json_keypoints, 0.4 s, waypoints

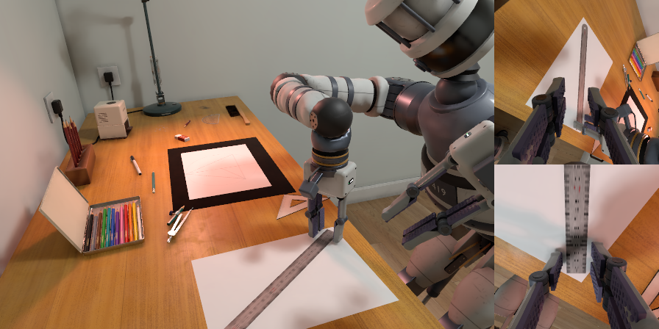R 364 36 772, -2 -2 -100, 59 -81 0, 34. L 358 243 924, 62 -31 -73, 49 -57 66, 28. Camera 633 573 1201, -19 -88 -43, -97 24 -6
{"right": {"points": [366.6, 37.8, 891.6, 348.5, 57.6, 771.6, 380.4, 13.7, 771.8]}, "left": {"points": [284.6, 279.6, 1010.9, 370.1, 229.3, 939.3, 346.8, 256.6, 908.1]}}

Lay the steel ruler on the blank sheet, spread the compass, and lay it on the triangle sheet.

{"right": {"points": [376.1, 32.3, 904.4, 359.9, 52.1, 784.3, 392.0, 10.4, 784.6]}, "left": {"points": [284.6, 279.6, 1010.8, 370.1, 229.3, 939.2, 346.8, 256.6, 908.0]}}
